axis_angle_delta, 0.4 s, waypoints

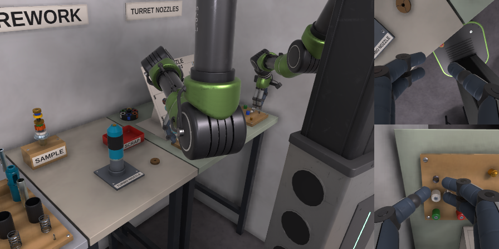R 561 -474 61, 0 0 -100, -38 93 0, 15, tips 0 -17 145, 12 15 147, -12 15 147. L 325 101 149, 0 0 -100, -50 -87 0, 30, tips 0 24 145, 12 -23 147, -12 -23 147. Base. Camera -340 521 602, 74 -49 -46, -52 -85 6

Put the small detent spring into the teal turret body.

right position: 0.2 0.1 -3.1; thumb: 0.0 0.0 0.0; index: 0.0 0.0 0.0; middle: 0.0 0.0 0.0
left position: 0.0 0.0 0.0; gripper: 3.0; thumb: 0.0 0.0 0.1; index: 0.0 0.0 0.0; middle: 0.0 0.0 0.0
base: 0.0 0.0 0.0
